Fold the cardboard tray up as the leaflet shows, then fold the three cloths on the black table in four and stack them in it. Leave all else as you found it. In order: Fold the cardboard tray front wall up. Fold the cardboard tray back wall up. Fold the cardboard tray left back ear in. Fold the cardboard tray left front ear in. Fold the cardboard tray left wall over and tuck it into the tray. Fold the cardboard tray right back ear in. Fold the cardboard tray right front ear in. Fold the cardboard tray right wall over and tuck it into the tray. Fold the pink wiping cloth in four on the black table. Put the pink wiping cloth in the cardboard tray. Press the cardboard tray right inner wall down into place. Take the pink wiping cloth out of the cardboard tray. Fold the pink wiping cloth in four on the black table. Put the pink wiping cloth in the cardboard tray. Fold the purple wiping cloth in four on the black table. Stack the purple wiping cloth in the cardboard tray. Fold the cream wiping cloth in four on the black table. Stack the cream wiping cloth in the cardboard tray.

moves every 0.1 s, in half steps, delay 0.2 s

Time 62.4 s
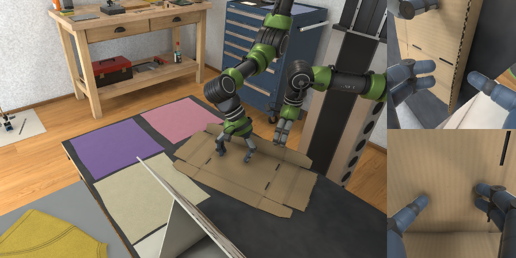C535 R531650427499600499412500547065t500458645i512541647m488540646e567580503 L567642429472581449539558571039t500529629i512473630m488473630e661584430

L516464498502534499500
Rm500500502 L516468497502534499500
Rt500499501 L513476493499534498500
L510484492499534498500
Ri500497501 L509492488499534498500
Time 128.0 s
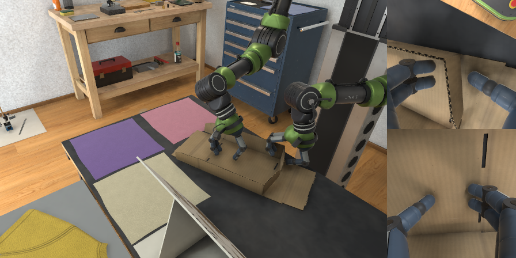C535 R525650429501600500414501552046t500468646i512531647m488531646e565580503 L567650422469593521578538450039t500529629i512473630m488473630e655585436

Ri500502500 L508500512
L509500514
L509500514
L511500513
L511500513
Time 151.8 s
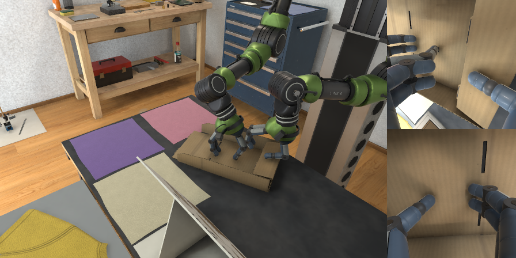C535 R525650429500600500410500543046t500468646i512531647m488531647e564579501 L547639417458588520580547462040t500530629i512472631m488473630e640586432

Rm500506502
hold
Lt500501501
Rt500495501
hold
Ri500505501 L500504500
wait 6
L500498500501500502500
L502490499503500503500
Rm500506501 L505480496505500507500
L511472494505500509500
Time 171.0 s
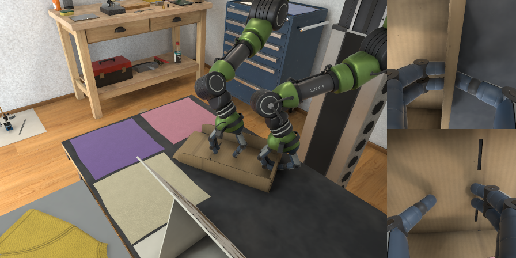C535 R524647429500600500410500543048t500470645i512534648m488535648e559554496 L562652410500600501590500456003t500508625i512487629m488487629e625562430

R484434508506484517500t500499500m500497499 L519500493
R478440510508484516500 L524500489
R475450513508484516500 L528500488
R476464517506480517500 L529500487t500488492m500513493
R476476521503470516500 L529502487499502498500
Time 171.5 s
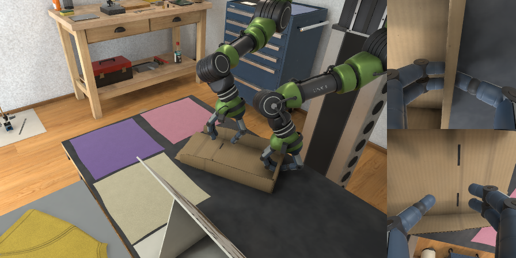C535 R521633431491600503407490535046t500468645i512532647m488531647e564556500 L564651409500600500590500456003t500508626i512487630m488487630e627562431

R475482526499464515500 L528502484499506498500i500513493
R473486531498460513500 L525502481499508498500t500489493m500512494
R472488533498460513500 L520502480500510500500
R470490536498460513500 L512502481500512500500
R469492539498460513500 L506502481500514500500
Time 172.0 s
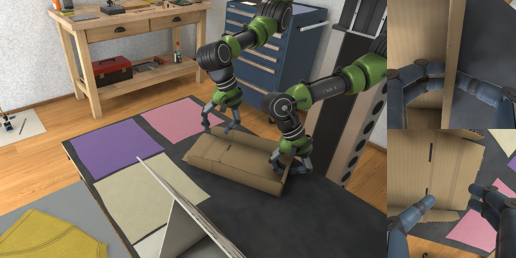C535 R515627435479598501403479514046t500468645i512531647m488531646e566558503 L570651406501600501589500454003t500508626i512487630m488487630e632563431

R467492539496460514500 L502502482497516499500
R468492541498460513500 L498502482497518499500
R470494540498460513500 L495502480497520499500
R471494538498460513500 L491502480500524500500
R475496537498460513500 L488502477500526500500
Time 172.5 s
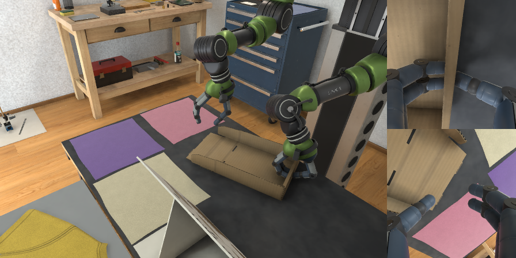C535 R508626443470595491406469485046t500468645i512531647m488531646e568559508 L571651402500600500584500445003t500508626i512487630m488487630e634563431

R477496531496460514500 L485502476500530500500
R480496528496462514500 L482502474500530500500
R485498522496462514500 L481502477500532500500
R489498517499460515500 L479502478498534501500
R496500512498460511500 L477502478497534499500
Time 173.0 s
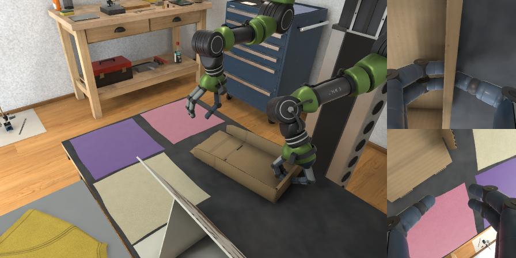C535 R502625450466592479418460459046t500468645i512531647m488531646e570561513 L569651397500600501572500430003t500508626i512487630m488488630e633563430

R498500507496460508500 L477502476497534499500
R501498504495460504500 L476502479500534500500
R501500504495458504500 L474502480500534500500
R503500503495458504500 L473502484498532501500
R503500501495460504500 L473502484498530501500
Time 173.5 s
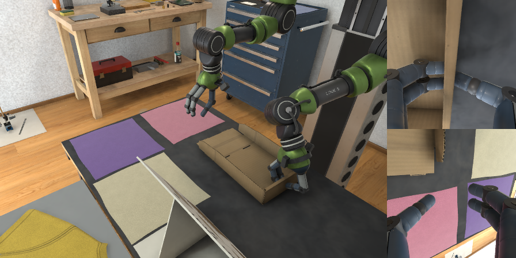C535 R500624452467588466437453438046t500468645i512531647m488531646e573562516 L564651392501600501553500415003t500508626i512487630m488488630e631563429

R506498500494460502500 L474502488498528501500
R506498500494460502500 L474502488500526500500
R508498499495458504500 L477502489498524501500
R510500499497458503500 L480502490498520501500
R512500498497458503500 L482502492498518501500
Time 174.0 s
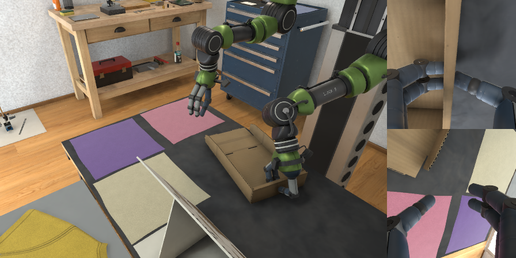C535 R501624452478586454459449424046t500468645i512531647m488531646e574562518 L558651388501600501534501406003t500508626i512487630m488488630e628562428

R513500495496460501500 L482502492500514500500
R516500492494460502500 L483502493500512500500
R518500491494460502500 L483502493500510500500i500512494
R516500492496468501500 L488502496
L493502498498504501500
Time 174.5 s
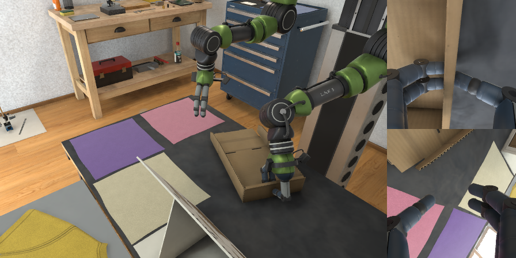C535 R504624451492584446485446417046t500468645i512531647m488531646e574562518 L554651386500600501522501403003t500508626i512487630m488488630e625562427

R504498499498492501500
L500502500
hold
hold
Rt500497501i500502501m500503501
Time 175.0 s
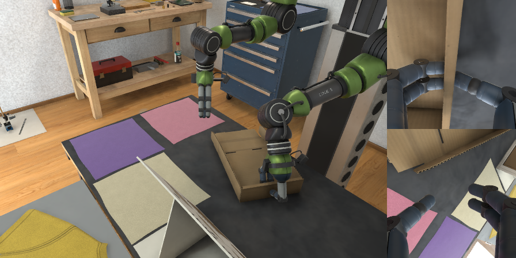C535 R506624450500583444498444417046t500468645i512531647m488531646e574562519 L552651386500600501519500402003t500508626i512487630m488487630e624561427

Rt500486503i500513503m500514503
Rt500471503i500526503m500525503
Rt500463500i500537500m500536500
Ri500527498m500527498
Rt500483496i500518496m500519496
hold
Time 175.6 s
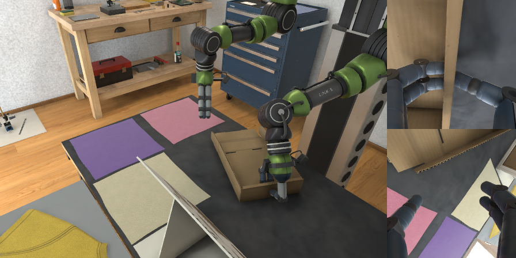C535 R506624450500583444498444417096t500442649i512556650m488555650e574562519 L552651386500600500519500402003t500508626i512487630m488487630e624561427

Rm500505499
Rt500499500i500501500m500501500
R504500499500494500500t500503501i500498501m500497501 L503502501
R508502497500482500500t500510503i500493502m500491502 L505504502
R509502497500470500500t500505500i500496500m500496500 L508504504
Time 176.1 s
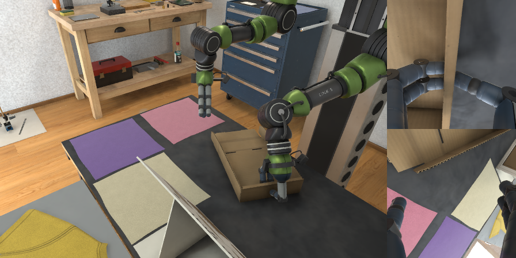C535 R506624450500583444498444417126t500425645i512573647m488574647e574562519 L552651386500600500519500402003t500508626i512487630m488487630e624561427

R510502499500464500500i500499499m500500499 L508504506t500490494m500510495
R510502499500464500500t500506501i500496501m500496501 L508504506t500495498i500506498m500505498
R512504498498464501500t500501499i500499499m500498499 Lt500501500i500501500m500501500
R512504498497466499500t500503499i500497499m500497499 Lt500502500i500498500m500498500
R512504498497464499500i500498499m500498499 Lt500500499i500500499m500500499
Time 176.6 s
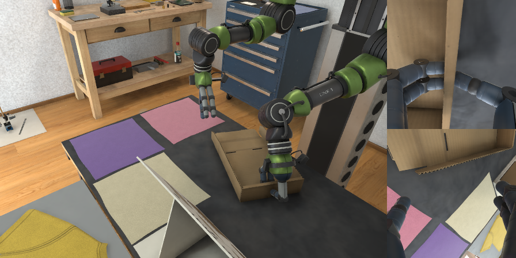C535 R507625450511583445514444418119t500432646i512568647m488568647e573562518 L553651386500600500519500402004t500508626i512487630m488488630e625562427

R509504497500464500500t500503499i500497499m500496499 L505502502t500500499i500499500m500499500
R511504496500464500500t500504500i500496500m500495500 Li500499500m500499500
R511502496500466500500t500505500i500496500m500495500 Lt500511502i500491501m500490501
R512502498497466499500t500505500i500495500m500495500 Lt500512503i500492501m500492501
R512504498498464501500t500505500m500495500 Lt500514503i500490500m500490500
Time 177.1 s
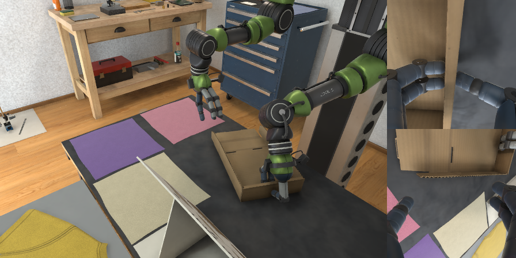C535 R510626449526582449535443426108t500437645i512563647m488561647e571561516 L553652386500600500519500402008t500510626i512485630m488486630e626562428

R512504498498464501500t500505500i500496500m500495500 L500496500t500506502i500498500m500498500
R511504496500464500500t500505500i500495500m500495500 L500490500t500506501i500496500m500496500
R511502496499464498500t500505500i500495500m500495500 L500482500t500502500i500499500m500499500
R511502496499464498500t500505500i500495500m500495500 L503472501t500504500i500496500m500496500
R512504498500464500500t500505500i500495500m500495500 L503460501t500501500i500499500m500499500
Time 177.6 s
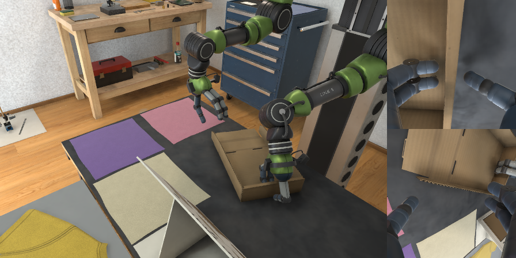C535 R513627448539582457553442438094t500445645i512557647m488554646e568561514 L553651386500600500519500402031t500525629i512476631m488476630e626562428

R511502496498466501500t500505500i500495500m500495500 L503448501t500503500i500497500m500496500
R511504496498466501500t500505500i500495500m500495500 L501442502t500501500i500499500m500499500
R511504496497466499500t500505499i500495500m500495499 L501446502t500504500i500497500m500496500
R512504498500464500500t500504498i500495500m500495498 L501454502t500501500i500499500m500499500
R511504496500464500500t500505496i500495499m500495496 L501462502500508500500t500504500i500496500m500496500
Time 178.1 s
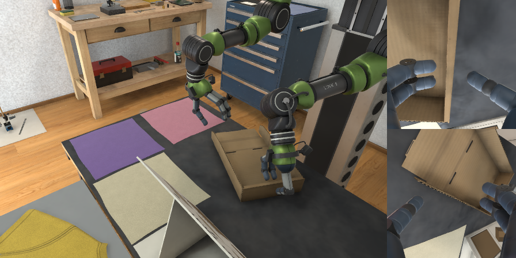C535 R515628447549581468567442454079t500452645i512549647m488547646e566560511 L553643386500600500519500402039t500528629i512473631m488472631e629562429

R511502496500464500500t500504495i500495496m500496495 L499470504499522504500t500501500i500499500m500499500
R513504495497464499500t500505494i500495495m500496494 L500478511500534506500t500505503i500495503m500495503
R514502497497464499500t500504494i500495493m500496494 L500484517501538508500t500502501i500498500m500499500
R514502497498464501500t500505494i500496494m500496494 L497486522501540508500t500505505i500495505m500495505
R513502495500466500500i500496494 L497490527501540508500
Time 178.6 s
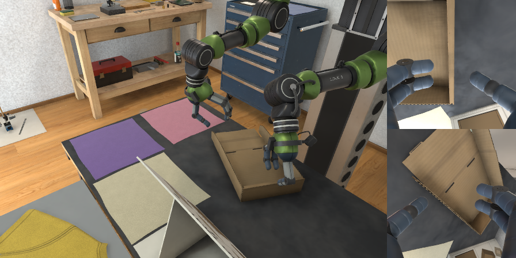C535 R517629447556581483576441474064t500459640i512541643m488539641e564558508 L553635387499600500509500400046t500532630i512469631m488469631e634563430

R509502497500472500500t500506498i500496499m500496499 L497494522500532506500i500497503
Rt500511497i500492499m500492498 Lm500499501
Rt500499499i500499498m500500499
Ri500501497
hold
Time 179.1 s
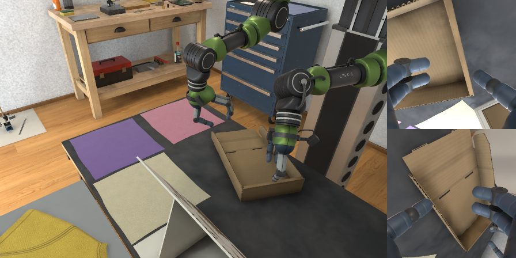C535 R519630446559580496580440493048t500468634i512534637m488533635e563557505 L552633391494600501484501401056t500537635i512464636m488464636e640563432

hold
Ri500501500
L503498501
L505498502
hold
L503498503
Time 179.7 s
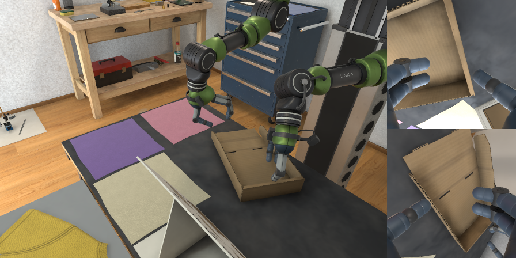C535 R519630446559580496580440493053t500464633i512535635m488534634e563558505 L552633391494600502484501401056t500537635i512464636m488464636e640563432

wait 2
Lt500502502i500498502m500498502
Lt500511507i500489507m500490507
Lt500524511i500476511m500476511
Lt500529509i500472509m500473509
Lt500524504i500477504m500477504
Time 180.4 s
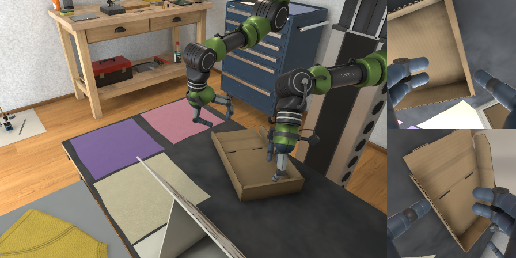C535 R519630446559580496580440493053t500464633i512535635m488534634e563558505 L552633392494600502484501401063t500541637i512461638m488461639e641563433

Lt500513501i500488501
Lt500508499i500492499m500491499
hold
hold
R503502501t500502500i500499500m500499500 L501498508501512504500t500498501i500502501m500503501
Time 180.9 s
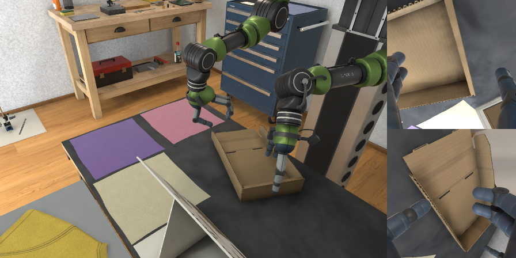C535 R519630446559580496580440493053t500464633i512535635m488534634e563558505 L552633392494600502484501401126t500574646i512428647m488428647e641563433

R503504501t500505498i500496499m500496499 L499500515502522506500t500490503i500508502m500509502
R503506501t500503500i500498500m500498500 L497500522503532508500t500495500i500505500m500505500
R500506500t500508497i500494498m500494498 L495502523505534509500i500503499m500503499
R500506500t500499500i500501500m500501500 L497502522505534509500t500500498i500502499m500502499
R500506500t500506497i500496498m500496498 L497504520505534509500t500497499i500504499m500504499
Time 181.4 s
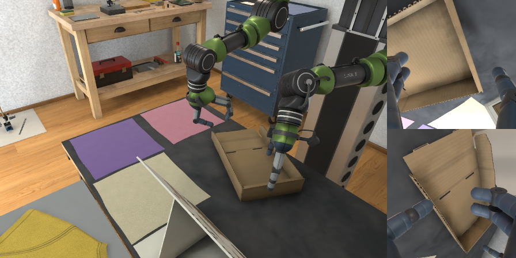C535 R519631446559580496580440493047t500468632i512532634m488532634e563557505 L552633394491600504471501404118t500568647i512433647m488433647e643564433

R501508502t500499498i500499497m500499497 L497504520505534509500t500496500i500504500m500504500
R501508502i500499497m500499497 L499506520505534509500t500495500i500505500m500505500
R501508502t500499500i500499499m500499499 L498506518505534509500t500495500m500504500
R501508502i500499500 L499506515505532509500t500496500i500505500m500505500
R503510501t500501500i500499500 L498506513505532509500t500496500i500504500m500505500
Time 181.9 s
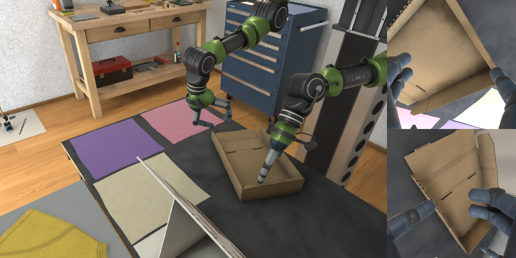C535 R519633446559580496580440493042t500470629i512529631m488529630e562557505 L551634398487599511447502415109t500564646i512438647m488438647e648563435

R503510501 L500508511505534509500t500496500i500505500m500505500
R503510501 L501508508505534509500t500496500i500505500m500505500
R501512502 L501510508505532509500t500496500i500505500m500505500
R501512502 L500510506503522508500t500496500i500504500m500504500
R501514502 L499512504t500496500i500505500m500505500
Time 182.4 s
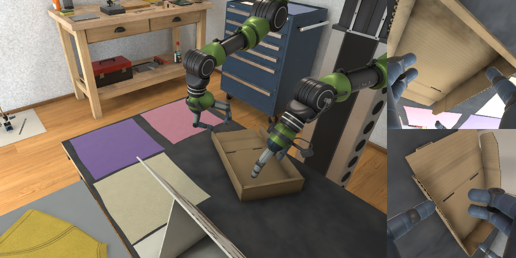C535 R519635446559580496580440493040t500471630i512528631m488528631e562557504 L550636401485597518428502431096t500558646i512445647m488445647e649563436

R503514501 L501514504t500496500
R503514501 L501516504t500496500i500505500m500505500
R502514499 L501518504t500496500
R503514501 L499522504t500496500i500505500m500505500
R503516501 L501526504t500496500
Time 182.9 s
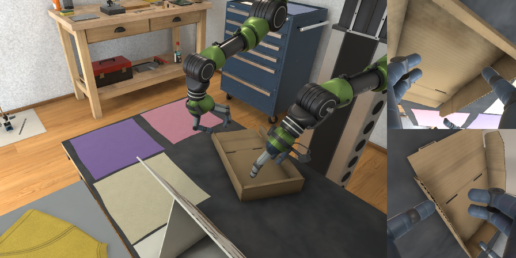C535 R519638446559580496580440493040t500471630i512528631m488528631e561557504 L550639402484597520423500437084t500552646i512451646m488451646e649563436

R501516502 L501528504t500495500i500505500m500505500
R501518502 L503528503t500495500
R501518502 L501530502t500495500i500505500m500505500
R501518502 L501530502t500495500
R503516501 L503530501t500493500i500506500m500506500
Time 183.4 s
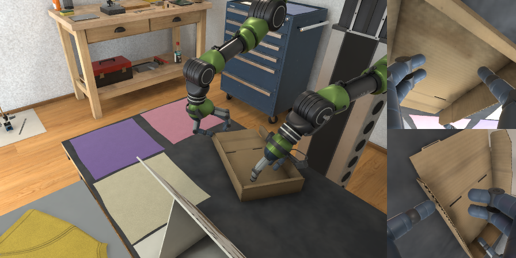C535 R519642446559580496580440493040t500471630i512528631m488528631e560556503 L550645402484597520423500436071t500545646i512457646m488457646e648563435

R503512501 L503520501t500484498i500512499m500512499
L503510501t500499500i500500501m500499500
Lt500504500i500499500m500497500
Li500496501
hold
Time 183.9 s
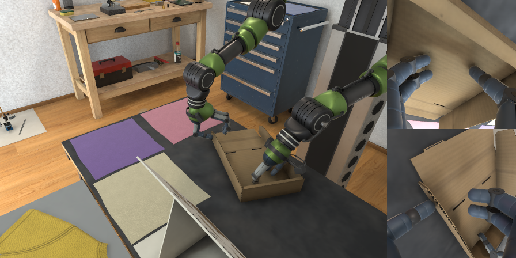C535 R520645446559580496580440493040t500471630i512528631m488528631e559555502 L550649402484597520423501436055t500535645i512463646m488464646e646563434

L503506501i500496501
L503510503i500496501m500499500
L503516503i500496501
L505520502
L505522502i500496502
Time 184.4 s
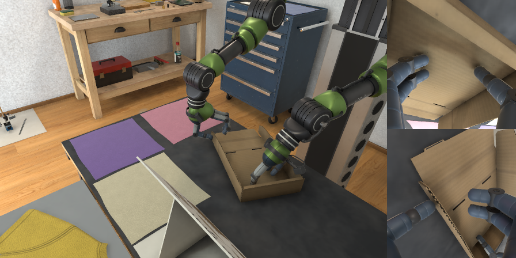C535 R519645446559580496580441493040t500471630i512528631m488528631e559555502 L550650402484597520423501436063t500541645i512461646m488461646e646563434

L506522504
Li500497503
L508524504
Li500497504
hold
L508524506
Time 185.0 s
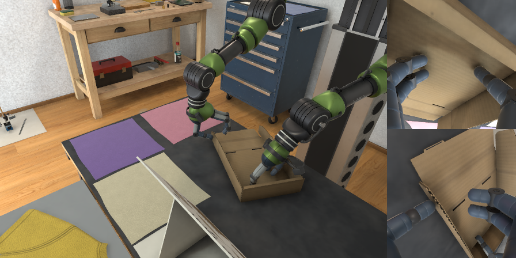C535 R520645446559580496580440493040t500471630i512528631m488528631e558555501 L549650402485597521423502436064t500541645i512459645m488460646e644563434

Li500498504
Li500498504
hold
Lt500501500i500498504
L508524506
Li500498504
R504500501500502500500 Li500498504
R510500503500506500500 Li500498504
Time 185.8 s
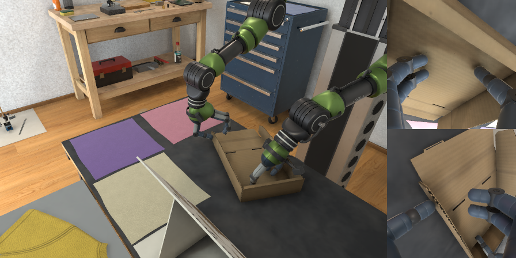C535 R520645446559580495580441493040t500471630i512528631m488528631e558555501 L549650402486597521423503437064t500541645i512459646m488460646e644564433

R517500505500514500500
R520500503500522500500
R523498500500530500500
R525498498500534500500 L509524507
R528500496500538500500 Li500499503
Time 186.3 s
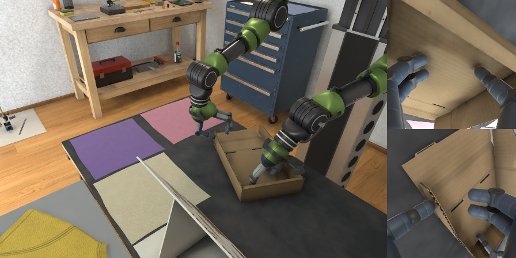C535 R522645447558581490579441486040t500471630i512528631m488528631e561557504 L549650402486597521423503437064t500541645i512459647m488460646e644564433

R530500494500540500500
R530500489500542500500
R531500487500542500500
R530500483499544498500
R527500480499544498500
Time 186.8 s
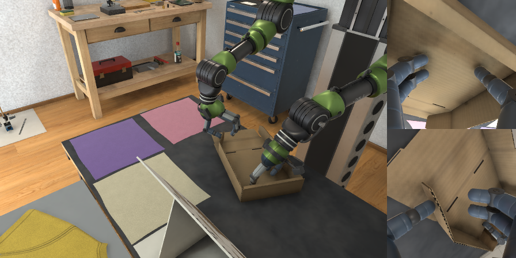C535 R528645445553581474572441464040t500471630i512528631m488528631e568560510 L549650402486597521423503437064t500541645i512460647m488460646e644564433

R525500476499544498500
R522500473502544499500 Li500498503
R521500469502544499500
R516500469500544500500
R514500467500544500500
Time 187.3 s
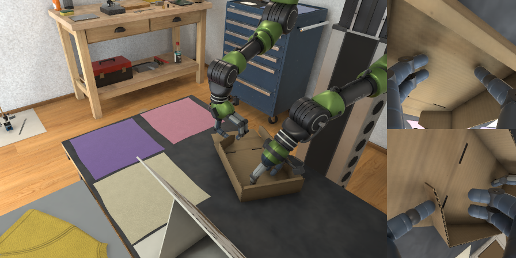C535 R533645440542581458556441442040t500471630i512528631m488528631e574561514 L549649402486597521423503437064t500541645i512460647m488460646e644564433

R511500466500544500500
R508500463500544500500
R504500463500544500500 Li500497502
R499500462500542500500
R495500463500542500500
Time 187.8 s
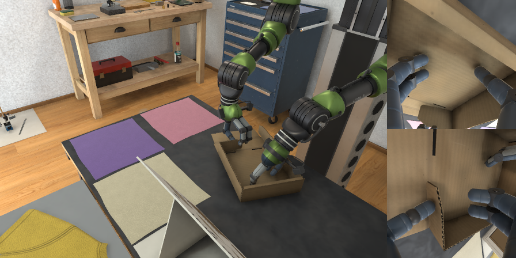C535 R536645432525581447534441427040t500471630i512528631m488528631e576562514 L549649402486597521423503437064t500541645i512460647m488460646e644564434

R494500466500540500500
R491500469500538500500
R490500472500534500500
R487500475500530500500
R488500479500528500500
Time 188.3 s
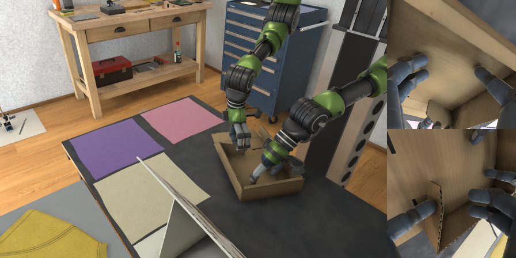C535 R534645425508581442510442420040t500471630i512528631m488528631e576561512 L549650402486597521423503437064t500541645i512460646m488460646e644564434

R490500483500524500500
R492500488
Li500497503
hold
R500500500
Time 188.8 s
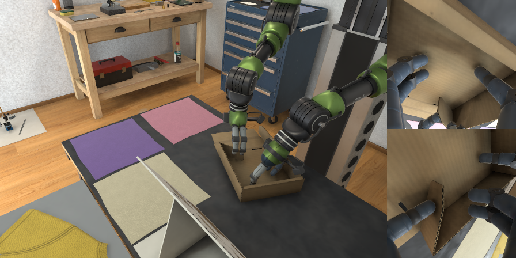C535 R532645421498581442496442419040t500471630i512528631m488528631e575561508 L549650402486597521423503437064t500541645i512460646m488460646e644564434

Rt500500499
hold
hold
hold
R499502498
hold
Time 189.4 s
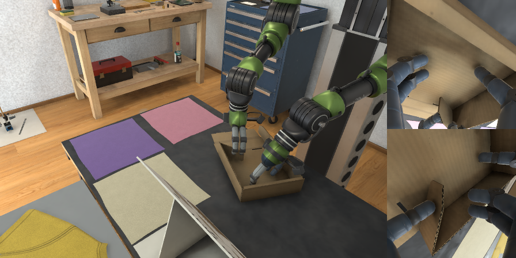C535 R532645421498581442496442419041t500471629i512528631m488528631e575561508 L549650402486597521423503437064t500541645i512460646m488460646e644564434

Rt500501501
hold
hold
hold
hold
hold
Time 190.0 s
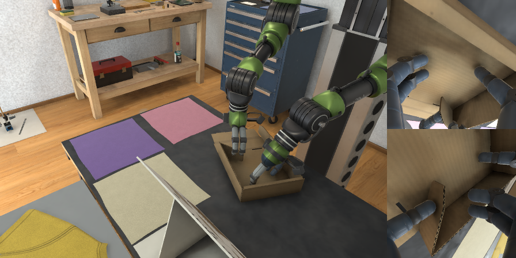C535 R532645421498581442496442419040t500471630i512528631m488528631e574561508 L549650402486597521423503437064t500541645i512460646m488460646e644564434

Rt500499500
hold
Li500496503
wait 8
Rt500501500
hold
hold
hold
hold
hold
hold
Li500496504
R502498506
R507498514
R509498524
R509496531 Li500496503
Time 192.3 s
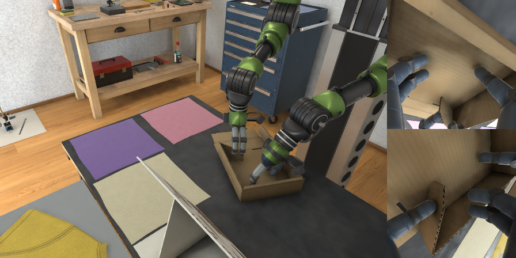C535 R532645421498581442496442419040t500471630i512528631m488528631e575561508 L549649402486597521423503437064t500541645i512460647m488460646e644564434

R507490538500504500500
R502482546500512500500
R502476552500516500500
R502470552500520500500 Li500496502
R511470549500522500500
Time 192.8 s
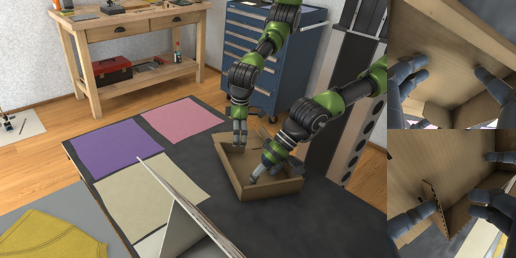C535 R533642429496581442493442419040t500471630i512528631m488528631e578562515 L549649402486597521423503437064t500541645i512460647m488460646e644564433

R524472543500524500500
R539476537500526500500
R549478538500528500500
R558480537500530500500t500499500 L508524506
R561482540500530500500
